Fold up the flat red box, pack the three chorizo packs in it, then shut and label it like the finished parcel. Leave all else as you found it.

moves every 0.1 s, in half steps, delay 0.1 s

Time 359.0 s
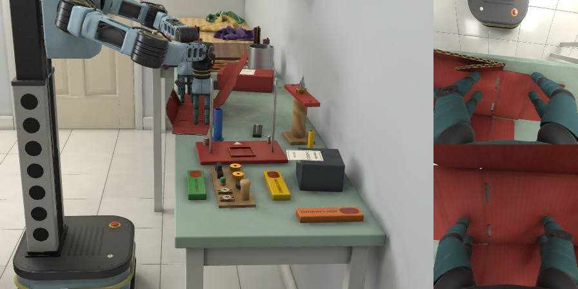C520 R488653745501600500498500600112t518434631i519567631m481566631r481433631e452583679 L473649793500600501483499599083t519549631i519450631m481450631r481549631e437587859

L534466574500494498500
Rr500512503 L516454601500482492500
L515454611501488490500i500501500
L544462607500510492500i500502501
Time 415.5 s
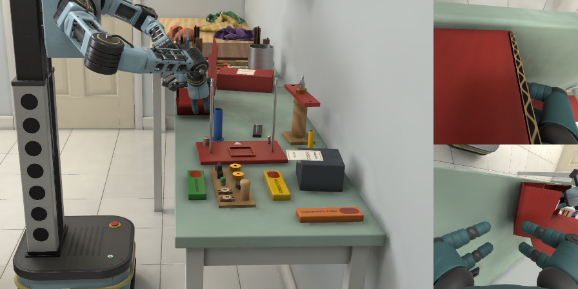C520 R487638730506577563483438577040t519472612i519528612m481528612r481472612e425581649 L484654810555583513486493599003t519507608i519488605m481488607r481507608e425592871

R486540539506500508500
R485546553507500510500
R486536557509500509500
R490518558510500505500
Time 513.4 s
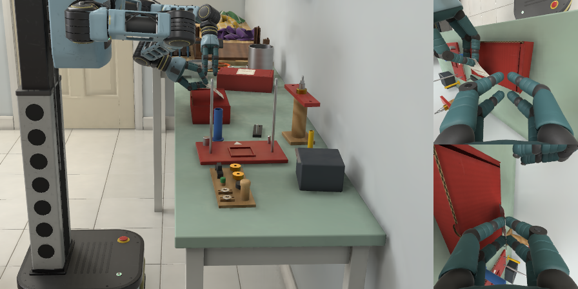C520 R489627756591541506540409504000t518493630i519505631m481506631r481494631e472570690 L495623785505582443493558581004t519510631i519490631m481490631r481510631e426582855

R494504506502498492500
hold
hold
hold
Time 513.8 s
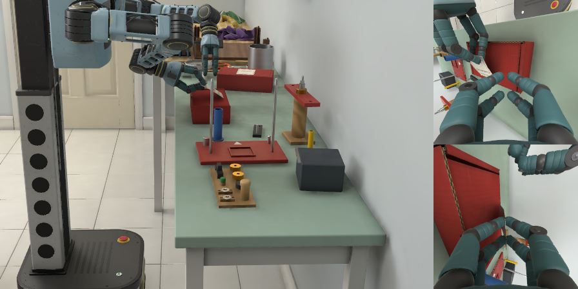C520 R488628758594534507534406503000t518493630i519505631m481506631r481494631e471573696 L495623785505582443493558581004t519510631i519490631m481490631r481510631e426582855

hold
R498500496
L498498496
hold
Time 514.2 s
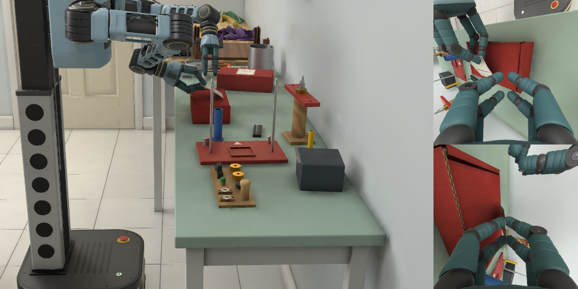C520 R488628758594534507534406503000t518493630i519505631m481506631r481494631e471573696 L495623785505582442493558581004t519510631i519490631m481490631r481510631e426582855

hold
hold
R500512500500498498500 L513504459510524493500
R500526502500498502500e498508504 L531512420523548487500e592508431
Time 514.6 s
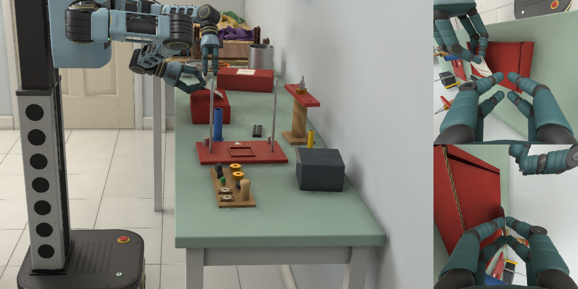C520 R488628758594534507534406503000t518493630i519505631m481506631r481494631e471573696 L495623785505582443494557582004t519510631i519490631m481490631r481510631e426582855

R500532500499498522500e503504488 L549516383531568482500e629504392
R496526498498498540500e508496466 L552518371537574480500
R494514498498500534500e508494470 L535530380539558478500
R494502498501500516500 L516542403539536480500
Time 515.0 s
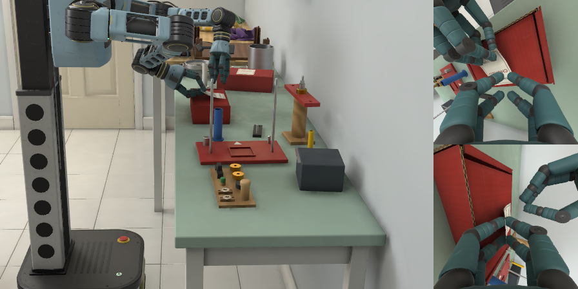C520 R488634758587549508549413505000t518493630i519505631m481506631r481494631e471574693 L504628764493592462537538585004t519510631i519490631m481490631r481510631e449582834

L501544444529514484500
L495538480517502491500
R498498502500500498500 L496534496508498494500
L498532500506498496500
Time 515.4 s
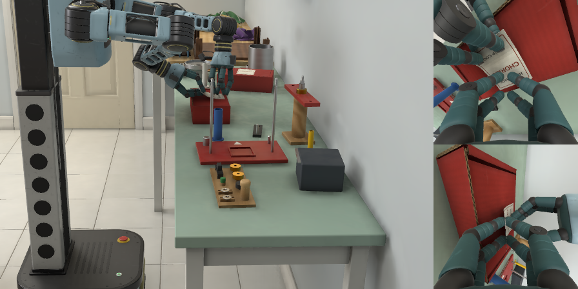C520 R487634758586550508550414504000t518493630i519505631m481506631r481494631e471574692 L505635757497597475544524587004t519510631i519490631m481490631r481510631e454583827

L498522498
hold
Lt500504502i500501501
R500498498 Lt500505503
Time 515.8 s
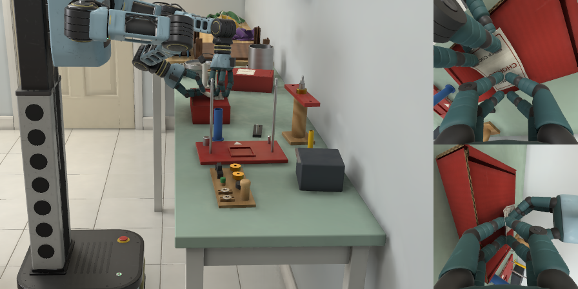C520 R487634758586550508550413504000t518493630i519505631m481506631r481494631e471574693 L505636758498597478544521588001t519506629i519489630m481490631r481510630e454583826

Lt500506503
R500498498t500505498i500491495m500489494r500508496 Lt500507504r500501501
Rt500502500i500497499m500496499r500503499
Rt500499500i500501500m500501500r500499500 Lt499508504
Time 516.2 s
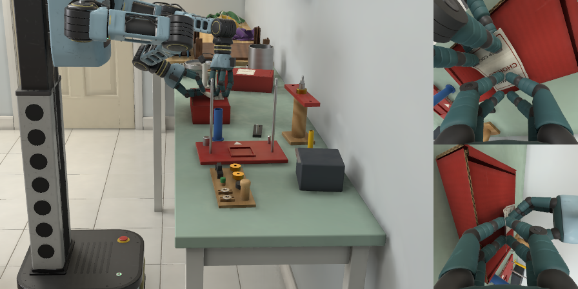C520 R487634758586550508550413504000t518493630i519505631m481506631r481494631e471574692 L505636758498597478544521588001t519507629i519490631m481490631r481510631e454583826

Rt500497500i500503500m500504500r500497500
Rt500494500i500505500m500505500r500495500 Lt499509504
Rt500491500i500509500m500509500r500491500 Lt499510504r500501501
Rt500491500m500507500r500491500
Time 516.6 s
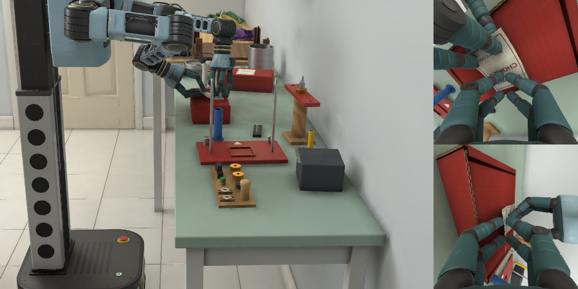C520 R487634758586550508550413504003t518489631i519509632m481510631r481490631e471574692 L505636758498598478544521588000t518507630i519490631m481490631r481510631e454583826

Rt501492501m500504500r500492500 Lt500511505
Lt500512505
hold
Rt500501500i500494498m500495498r500503499 Lt500512505
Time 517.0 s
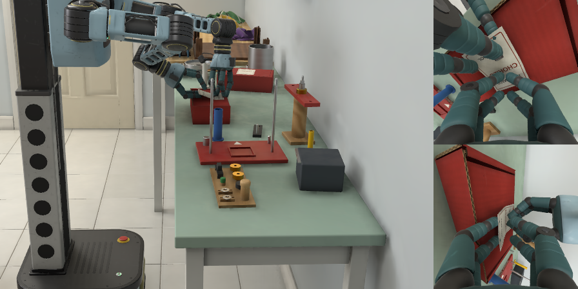C520 R487633758586550508550413504017t519482631i519515632m481515631r481483631e471573692 L505636757498598478544521588001t519507630i519490631m481490631r481510631e454583826

R496502498t500505498i500489496m500490496r500509497 Lt500513505
R494500498t500508497i500485494m500486494r500514495
R492498498t500507497 Lt500514506
R486496497i500494498m500494498r500507498
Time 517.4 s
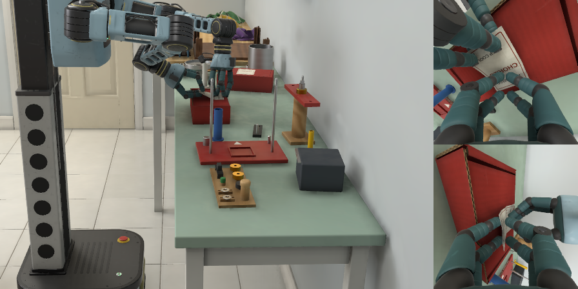C520 R487634758586550508550413504001t519487629i519504628m481505627r481490629e471574692 L505636757498598478544521588001t519508630i519490631m481490631r481510631e454583825

R478496497500500502500t500502500i500500501m500499501r500503500 Lt499515506
R466492496500500508500t500500501i500502502m500501502r500500501 Lt499516505
R450488495499498518500t500499501i500503502m500502502r500498501 Lt498518505r500502500
R442486496498498526500t500501500r501500500
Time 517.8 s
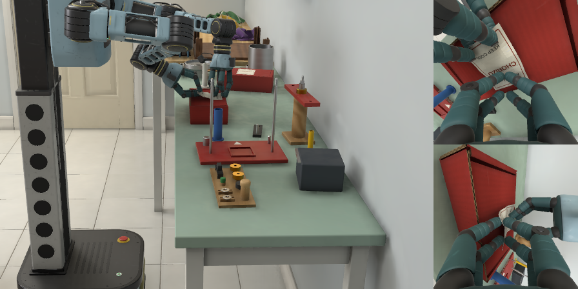C520 R483633757584553507553415505002t518486631i519504629m481505629r481488631e471574692 L504636757497598478544521588000t520505630i519490631m481490631r481510631e454583826

R452488497499498522500 Lt498521506r500501500
Ri500501501 Lt498523507
Rm500501501 L500518500498500496500t498524507r500499500
R494498500500500502500t500498500i500509501m500509501r500496500 Lt498523506
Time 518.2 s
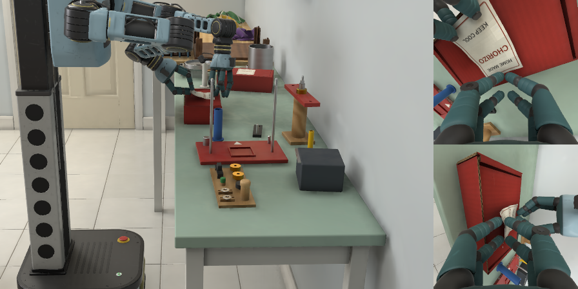C520 R477632757579561508561421506002t518487630i519506630m481506630r481489631e471575691 L504636757498597478543521588001t518507630i519490632m481490631r481511631e454583825

Ri500509501
Rm500507501 Lt499523506
hold
hold
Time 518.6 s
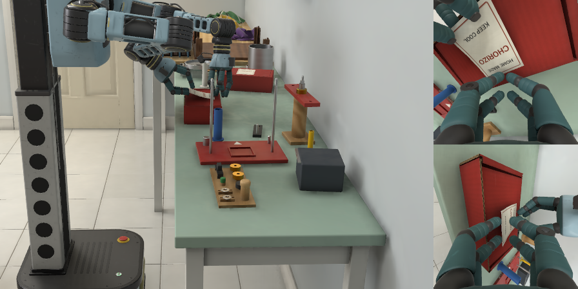C520 R477632757579561507561421506013t518485631i519514631m481514631r481485631e471575691 L504635757498597478544521588002t518508630i519490632m481490631r481510631e454583825

Lt500524506
L502520502
L496506500t500525506
L490488499498502498500
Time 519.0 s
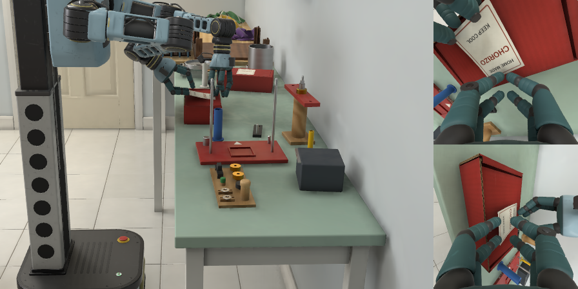C520 R477632757579561507561421506014t518485631i519515631m481515631r481485631e471575691 L504635757498597478544521588002t518508631i519490632m481490631r481510631e454583825

L476486499498504498500t500524505
L460496498498508498500
L460516496t501509501
L472532496500504500500t501502500
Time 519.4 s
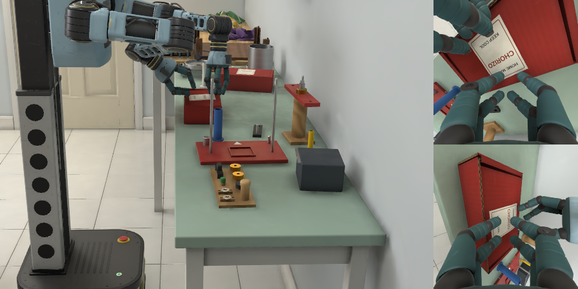C520 R477632757579561507561421506014t518485631i519515631m481515631r481485631e472575691 L500633756499597478547520586022t517529635i519490632m481490631r481510631e453583828

L484538497t502496500
Lt502492499
R496502498e500496504 Lt502489499
R484500499e500498508 L490534495t503487499
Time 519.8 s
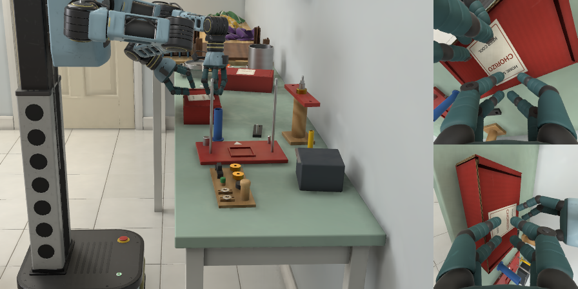C520 R477632757579561507561421506014t518485631i519515631m481515631r481485631e472574691 L499634757500598481548517586019t517525634i519490632m481490631r481510631e453583828

R466496498e497502516 Lt503486499
R452492495e495508520 Lt503490499
R458492495 Lt502495500
R476494497
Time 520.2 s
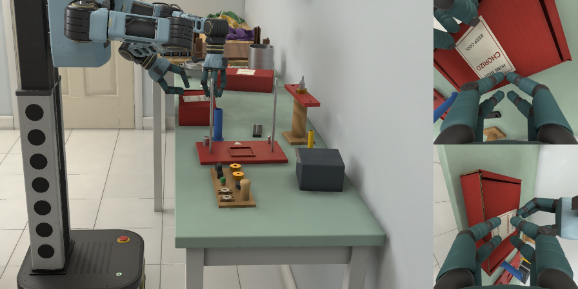C520 R470631757579561508561421506014t518485631i519515631m481515631r481485631e471575694 L498636756498598479548519586000t520505629i519490632m481490631r481510631e453584828

hold
Lt500505503
Lt500506503i500500499
Lt500507504
Lt499508504
Lt499509504
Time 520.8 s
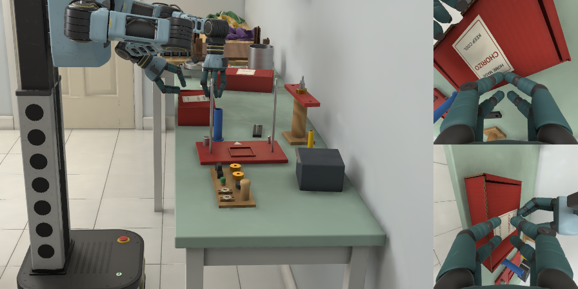C520 R469631757579561507561421506014t518485631i519515631m481515631r481485631e471575695 L498636756498598478547520586000t519505629i519490631m481490631r481510631e453584828

R502500498 Lt499510504
Lt499511505
Lt499511505
Lt499512505
Lt499513505
hold
R499496488500500504500t500491500i500509500m500509500r500491500e502488494 L498512496t499514505
